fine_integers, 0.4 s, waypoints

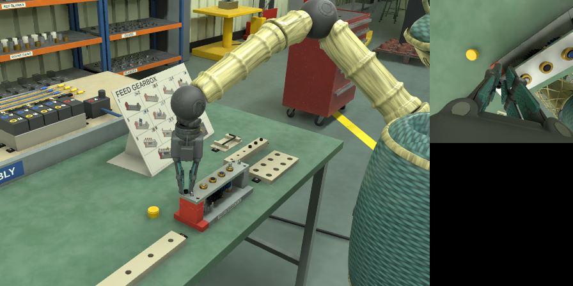R 585 269 930, 0 0 -100, -79 -62 -1, 12. Base. Camera -39 1022 1527, 52 -73 -44, -80 -60 4
58472,26896,92973,-28215,13697,-45,1188,0,0,0

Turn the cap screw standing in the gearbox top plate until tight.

59150,28071,93062,-31321,2454,-58,2688,0,1,1
